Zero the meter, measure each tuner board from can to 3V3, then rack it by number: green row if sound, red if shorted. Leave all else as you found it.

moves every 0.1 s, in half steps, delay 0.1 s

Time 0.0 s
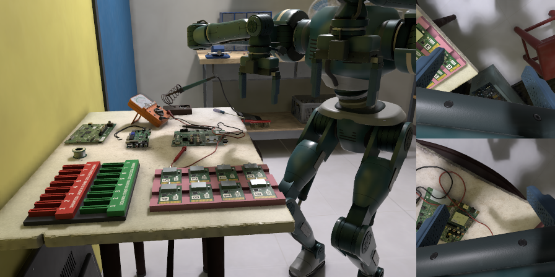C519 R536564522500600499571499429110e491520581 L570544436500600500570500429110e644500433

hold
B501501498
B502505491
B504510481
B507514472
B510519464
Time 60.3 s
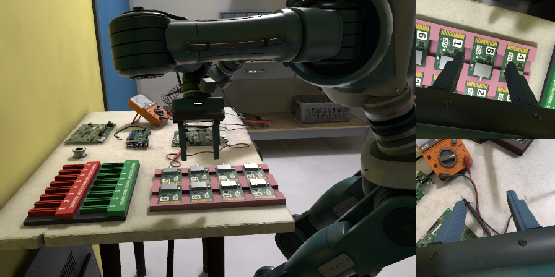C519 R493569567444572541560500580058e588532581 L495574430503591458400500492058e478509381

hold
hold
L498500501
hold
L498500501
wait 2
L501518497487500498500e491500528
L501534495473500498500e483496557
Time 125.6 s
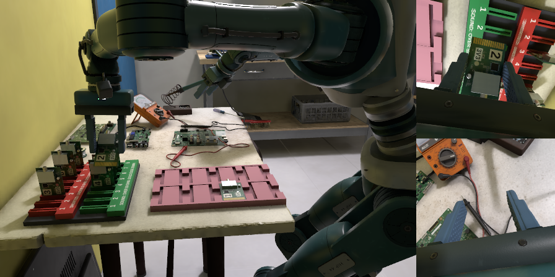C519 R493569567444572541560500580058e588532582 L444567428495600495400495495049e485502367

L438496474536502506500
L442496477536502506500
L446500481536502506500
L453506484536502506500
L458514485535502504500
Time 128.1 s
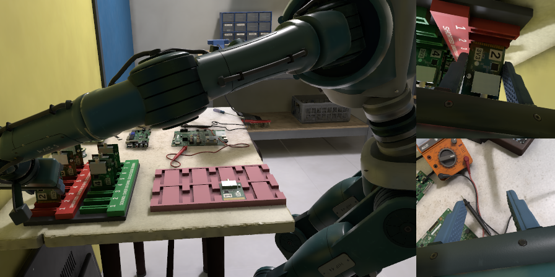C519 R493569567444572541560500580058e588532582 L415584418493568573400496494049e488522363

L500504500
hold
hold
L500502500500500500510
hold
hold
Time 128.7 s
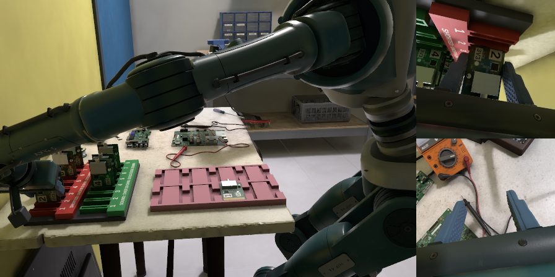C519 R493568567444572541560500580058e588532582 L415585418495568574400499494049e487523365

hold
L501488490
L501468471
L512456458495500499500
L532454460487500498500
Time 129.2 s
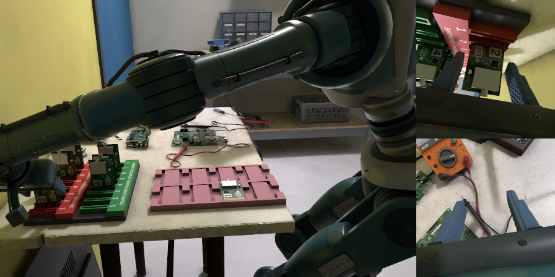C519 R493569567444572541560500580058e588532582 L415583416495568573400499494059e488522363

L550470475477500497500
L568494497468500498500
L578510514463502497500
L581514519460502496500
L581514519460500496500
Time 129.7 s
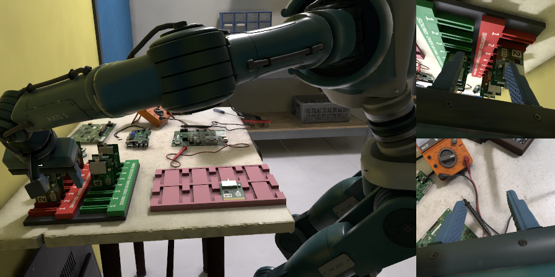C519 R493569567444572541560500580058e588532582 L429578411496583556400500494059e497513350

L581514519461500498500
L583512518463500497500
L583512518462500495500
L580512517460500496500
L580510517461500498500
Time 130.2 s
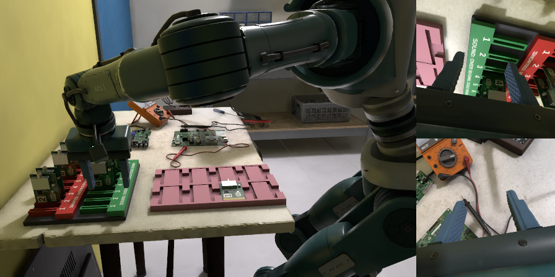C519 R493568567444572541560500580058e588532582 L451581416499597524400500494059e500511348

L582510516461500498500
L582510516460500496500
L580510517460498496500
L580508517462498495500
L582508516462500495500e450506572
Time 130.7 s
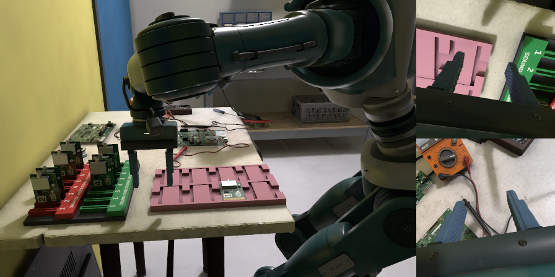C519 R493569567444572541560500580058e588532582 L472584420501599488400500493059e491511357

L582506516460500496500e448506585
L580504517461500498500
L580504517461500498500
L583504518460500496500e463518613
L583504518460500496500e470506628
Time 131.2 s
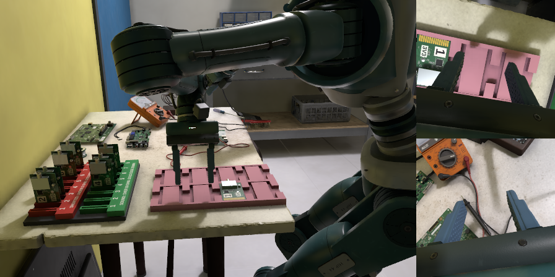C519 R493569567444572541560500580058e588532582 L494585425503589454400500493059e479515379

L574502518466498497500e481498623
L563502516470498497500e492496610
L543502509479500496500e499498575
L519500505490500499500e500496535
Le500498507
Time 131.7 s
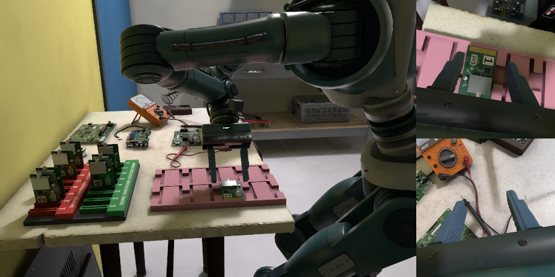C519 R493568567444572541560500580058e588532582 L511586429505571430400500493059e474515408

hold
hold
L500518500
L500534500
L500536500
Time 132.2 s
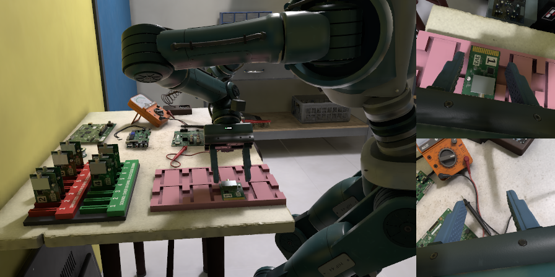C519 R493568567444572541560500580058e588532582 L512587429505571429400500492059e474516410

L498528501
L500516500
hold
hold
L500500500500500500460
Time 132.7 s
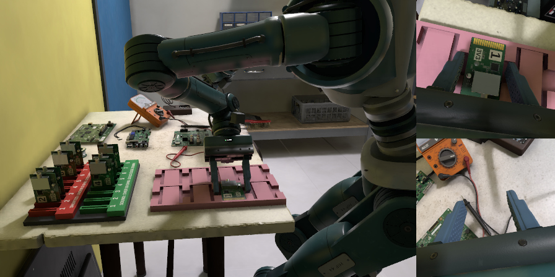C519 R493568567444572541560500580058e588532582 L512593429505571429400500493059e475520411

L500500500500500500460
L500500500500500500460
L500500500500500500460
L500500500500500500490
L500500500500500500490
L500500500500500500490
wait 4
L497472499
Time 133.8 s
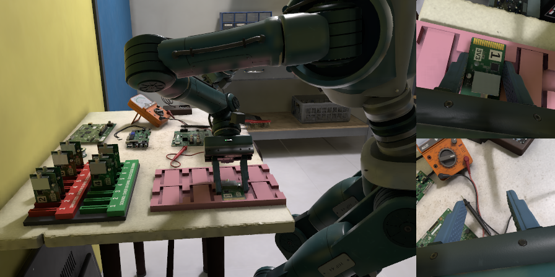C519 R493569567444572541560500580058e588532582 L512593429505571429400500493049e475520411

L493448500504500500500
L475448494517500501500
L458466488528502504500
L445484486534502505500
L442494486535502504500
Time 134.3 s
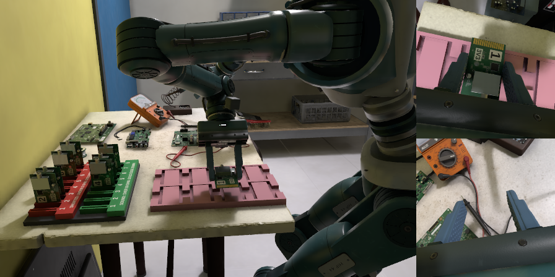C519 R493569567444572541560500580058e588532582 L507584428504578438400500493049e474511400

L441498484535502504500
L441498487536502506500
L441498487536502506500
L441498487536502506500
L441496487538502505500
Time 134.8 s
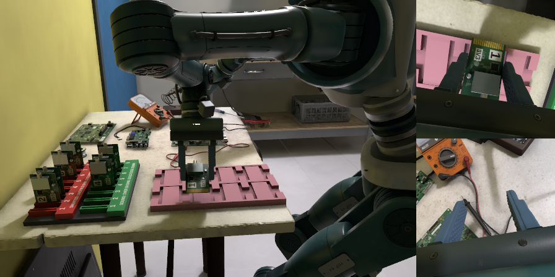C519 R493569567444572541560500580058e588532582 L492583424499594467400497494049e482506372

L441496487538502505500
L441496487536502506500
L441494487536502506500
L442494488536502506500
L443494487538502505500
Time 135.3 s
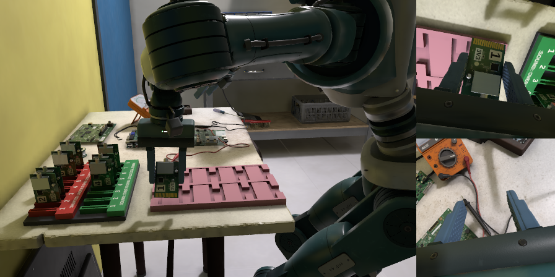C519 R493569567444572541560500580058e588532582 L476582420494600500400494495049e497508350

L442494486538502505500
L442492486538502505500
L442492486536502506500
L441490487536502506500
L442490486536502506500
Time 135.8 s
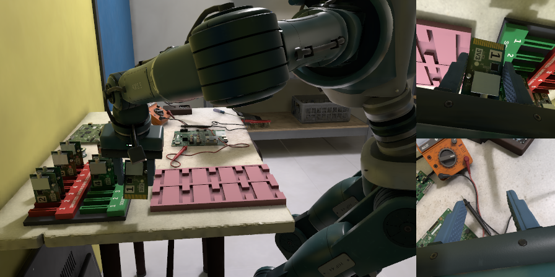C519 R493569567444572541560500580058e588532582 L461580417490593534401492494049e510509340

L442490486536502506500
L442490486536502506500
L444492485536502506500
L456504489528502504500
L472516491518500503500
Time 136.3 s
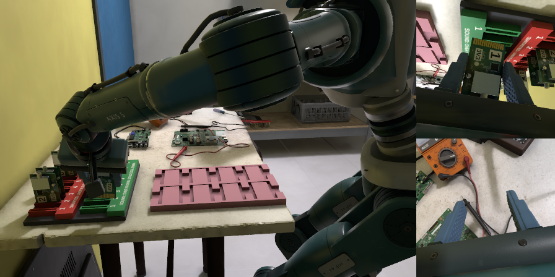C519 R493569567444572541560500580058e588532582 L445577413487576563401489493049e512510339

L486516497508500502500
hold
hold
hold
L500508500500502500500
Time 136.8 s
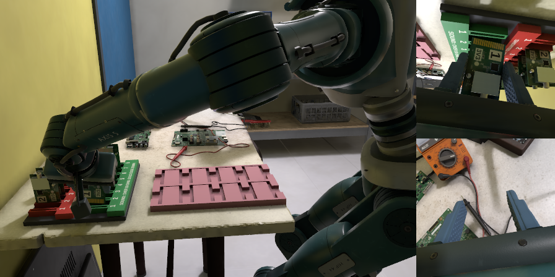C519 R493569567444572541560500580058e588532582 L441580412486571569401488492049e509511341

L501516502
L503516501499502498500
L503510501
L500510500499500491500
L497512499501500486500
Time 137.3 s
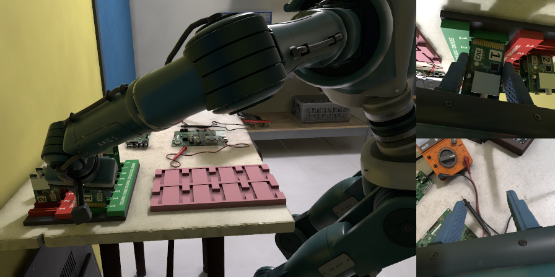C519 R493569567444572541560500580058e588532582 L442583412488571569401489494049e508511341

L495514499500500484500e473496516
L495514499499500487500
hold
L499504498
L499502498500500500500
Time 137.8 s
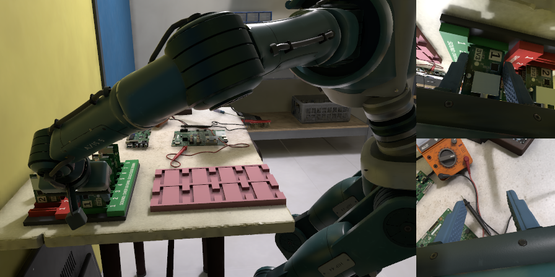C519 R493569567444572541560500580058e588532582 L441585412495572570400500494049e503511345

hold
hold
L500502500500500500510
hold
hold
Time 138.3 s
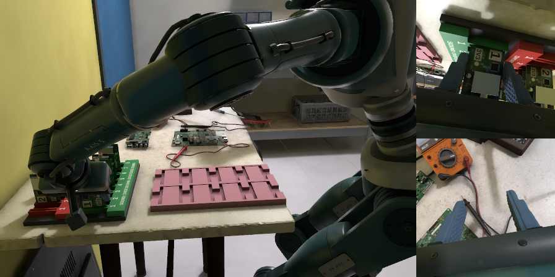C519 R493569567444572541560500580058e588532582 L441586412495571570400500494053e503511345

L500500500
L501496497
L502482485
L502466468
L503450458
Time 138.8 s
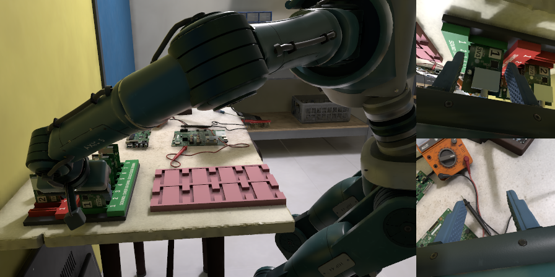C519 R493569567444572541560500580058e588532582 L441583410495571570400500494059e504511344

L504436456
L503424463
L501418474
L500430484
L499448491
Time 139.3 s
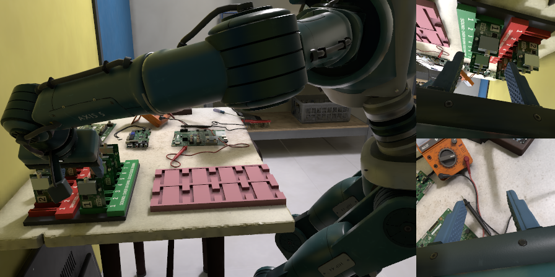C519 R493568567444572541560500580058e588532582 L441565400495571570400500493059e513509338

L501474497
L500492500
hold
hold
hold
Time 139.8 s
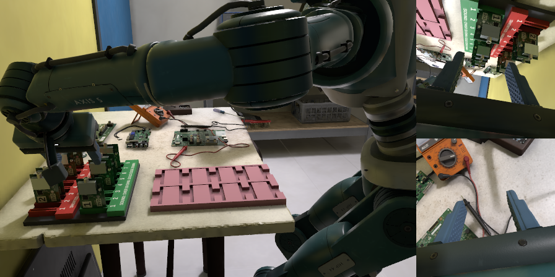C519 R493569567444572541560500580058e588532582 L442560400495571570400500494059e514509337

hold
hold
hold
hold
hold
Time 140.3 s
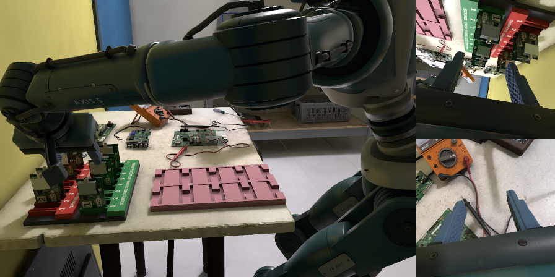C519 R493569567444572541560500580058e588532582 L442560400495571570400500494059e514509337

done
